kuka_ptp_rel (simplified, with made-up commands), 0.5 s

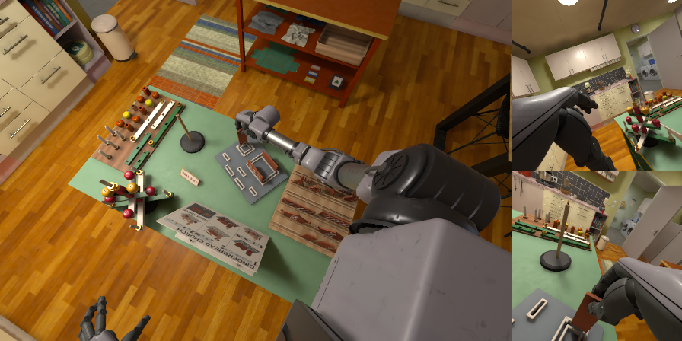R joints 7 23 70 25 -36 14, 522 -460 153, 13 17 -98, 94 -34 6, 1, tips 15 38 124, 21 54 126, 5 54 125, -12 43 56, -28 40 50. L joints -29 6 140 13 -43 10, 394 238 394, 50 -28 -82, -87 -9 -49, 96, tips 15 12 123, 26 -105 124, 5 -106 125, -16 -106 122, -40 -102 103. Torso joints 714. Base. Head -59 69. Camera 189 -48 1001, 19 -31 -93, -85 -52 0

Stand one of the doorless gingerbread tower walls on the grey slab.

R: PTP_REL {A1 -0.09, A2 0.39, A3 -0.66, A4 3.21, A5 1.44, A6 -1.41}
R: GRIP(0.0)
